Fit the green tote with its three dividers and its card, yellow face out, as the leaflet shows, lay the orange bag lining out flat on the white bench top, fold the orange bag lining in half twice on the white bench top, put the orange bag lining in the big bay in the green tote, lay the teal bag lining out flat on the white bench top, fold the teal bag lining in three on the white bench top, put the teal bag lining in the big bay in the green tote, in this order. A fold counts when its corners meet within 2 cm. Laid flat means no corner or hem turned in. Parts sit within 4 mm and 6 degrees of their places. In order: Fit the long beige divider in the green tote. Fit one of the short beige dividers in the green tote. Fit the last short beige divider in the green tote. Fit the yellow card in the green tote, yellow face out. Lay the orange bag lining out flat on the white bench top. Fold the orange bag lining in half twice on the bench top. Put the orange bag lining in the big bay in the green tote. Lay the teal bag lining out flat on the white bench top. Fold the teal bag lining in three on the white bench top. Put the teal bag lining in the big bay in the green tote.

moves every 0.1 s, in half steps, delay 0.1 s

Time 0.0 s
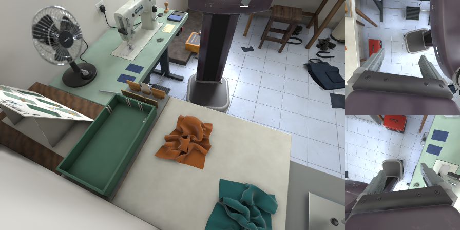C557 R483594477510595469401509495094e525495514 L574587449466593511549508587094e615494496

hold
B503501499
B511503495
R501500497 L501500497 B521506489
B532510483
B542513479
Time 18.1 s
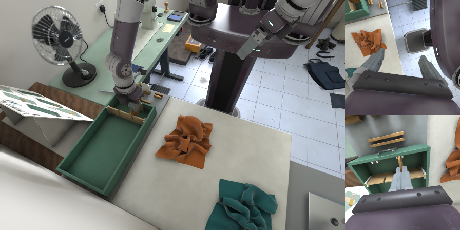C557 R454646354500600500591500460004e484537390 L556587367471593520572508569094e609494401

R503514503
R503528503
R503526503
R503518503
hold
hold
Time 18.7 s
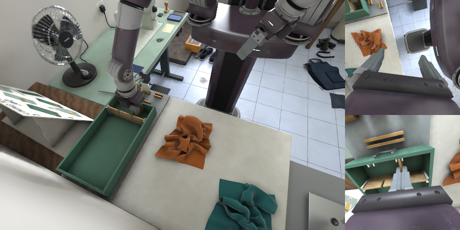C557 R454651354500600500591500459004e483541388 L556587367471593520572508569094e609494401

hold
R503502503
R503502503500500500517
R503498503
R503490503
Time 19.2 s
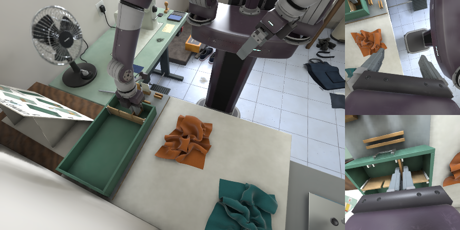C557 R454651354500600500591500459021e483541388 L556587367471593520572508569094e609494401

R503458503
R501432507500504500500
R496440527500526500500
R489466546500550500500
R485488560500564500500
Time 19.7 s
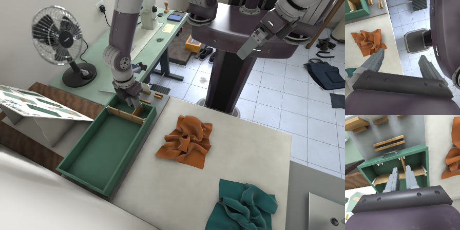C557 R453640359500600500583500444021e485531394 L556587367471593520572508569094e609494401

R483496567502570499500
R485498570502572499500
R485498570500574500500
R485498570500574500500
R485498570500572500500
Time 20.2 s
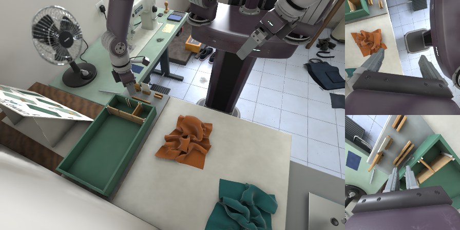C557 R449640377500600500530500405021e481527403 L556587367471593520572508569094e609494401

R485498570500572500500
R484498568500572500500
R484498568503572500500
R487498566503568500500
R494498542500542500500
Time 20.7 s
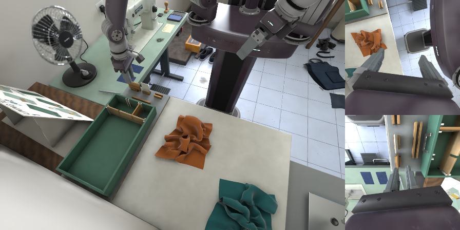C557 R444640394500600500466500406021e477524413 L556587367471593520572508569094e609494400

R499498517500516500500
hold
hold
R503526500
R504552502
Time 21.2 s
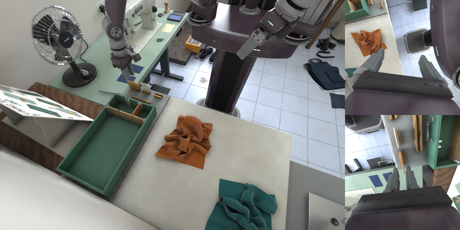C557 R444642396500600500459500409021e476525414 L556587367471593520572508569094e609494400

R505560503
R503550503
R501528502
hold
hold
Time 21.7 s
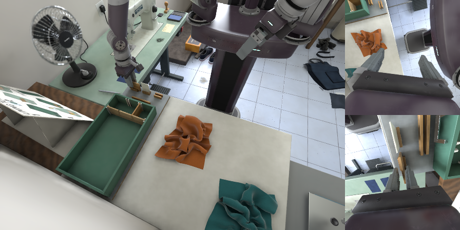C557 R444653397501600500459500409021e471533411 L556587367471593520572508569094e609494400

R504496502498500501479
R503498500
hold
hold
hold
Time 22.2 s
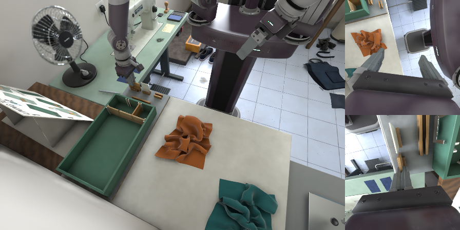C557 R444653397500600499459499409004e472533411 L556587367471593520572508569094e609494400

hold
R503468503
R503436503
R502412499
R504410492502496499500
R499438474502472499500
R496472459502446499500
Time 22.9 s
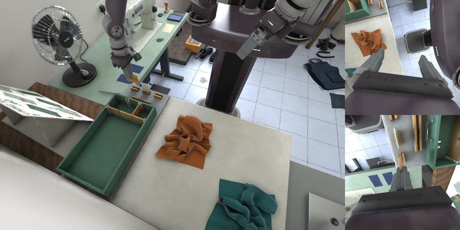C557 R444635396500600500462500407004e479521414 L556587367471593520572508569094e609494400

R495494447500432500500
R494500443500428500500
R494500443498428501500
R494498443498428501500
R496498443498428501500
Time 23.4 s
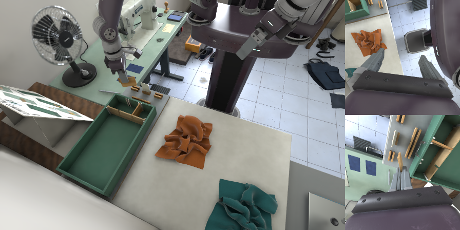C557 R442634381500600500524500403004e479525407 L556587367471593520572508569094e609494400

R496500443498430501500
R494502443500430500500
R494500443500430500500
R495500444498428501500
R496500449498434501500
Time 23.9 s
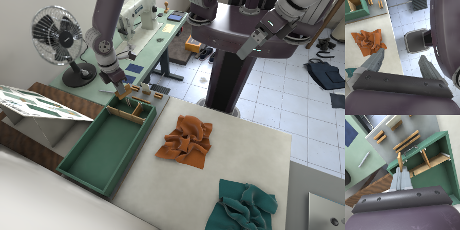C557 R440635366500600501578500437004e479532399 L556587367471593520572508569094e609494401

R499498467498458501500
R501498489
hold
hold
R501498502500500500500
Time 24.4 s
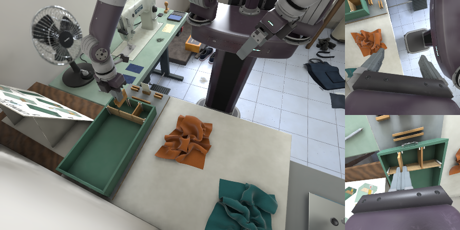C557 R439635360500600500591500459004e479534396 L556587367471593520572508569094e609494401

hold
R504498502
R507502505500498500500
R505512503
R504524502
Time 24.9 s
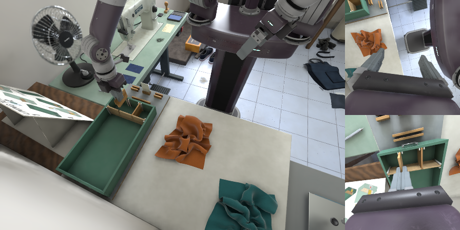C557 R440636360500600500592500460004e479534396 L556587367471593520572508569094e609494401

R503530500
R503532503
R505540506
R506542510
R507538512
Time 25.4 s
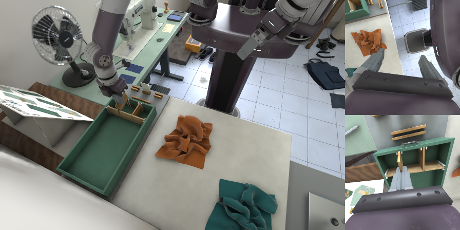C557 R439641359499600500592501460004e477538394 L557587367471593520572508569094e609494400

hold
hold
hold
R513548525499500496500
R516560531498500494500
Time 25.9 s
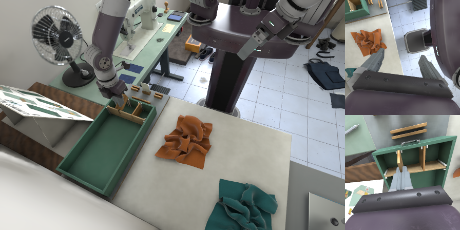C557 R439642358499600500592501460004e477539394 L557587367471593520572508569094e609494401

R520560536
R497500503500500500500
hold
hold
hold
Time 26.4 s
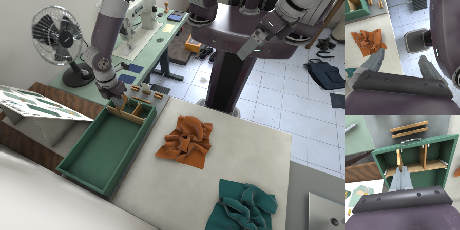C557 R438642358500600499591500460004e477539394 L556587367471593520572508569094e609495401

L503500500
R504490505500500500508
R502468506500500500500
R501452504500502500500
R502450506500504500500
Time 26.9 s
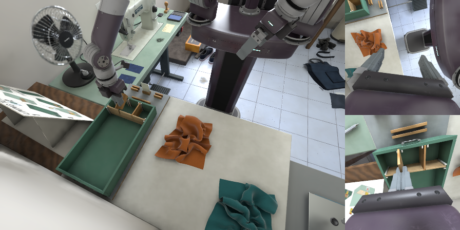C557 R438638359499600499592500460005e478536396 L556587367471593520572507569094e609494401

R502462509500520500500
R500478516500544500500
R500492521502560499500
R501498523502566499500
R501498523500568500500
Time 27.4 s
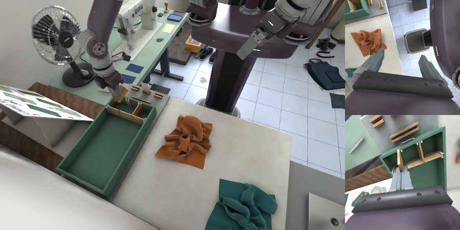C557 R438632362499600499573500431005e479531399 L556587367471593520572508569094e609494401

R499498524500568500500
R501498526500566500500
R501498526500566500500
R501500526500566500508
R499500524499568498500
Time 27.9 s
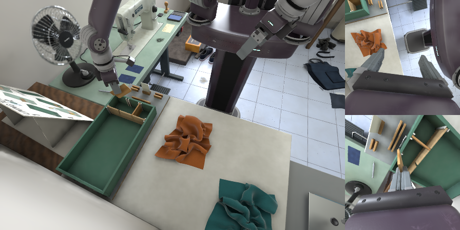C557 R437632368499600500520500402005e479529402 L556587367471593520572508569094e609494401

R499498524499568498500
R501498523502566499500
R501504520502556499500
R502512514500536500500
R502518509500518500500
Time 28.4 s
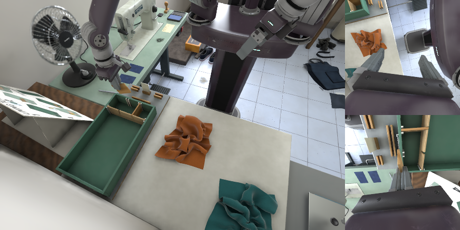C557 R437633374500600500464501407005e477529404 L556587367471593520572508569094e609494401

R503518503
R501516502
R501516502498500501500
R501512502
hold
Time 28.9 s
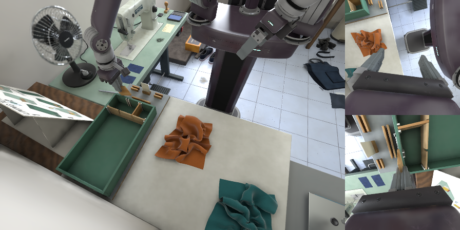C557 R437637374500600500460500409005e476531403 L557587367471593520572508569094e609494400

R501510502
hold
hold
R506508500
R513508497
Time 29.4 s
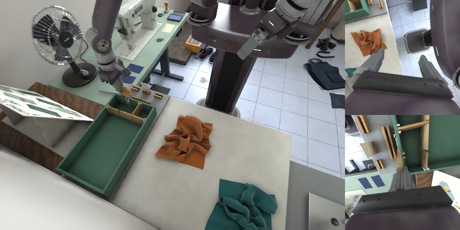C557 R437638374500600500459500409005e476531403 L557587367471593520572508569094e609494400

R517508496
R517508496
R519506495
R519506495
R513502497
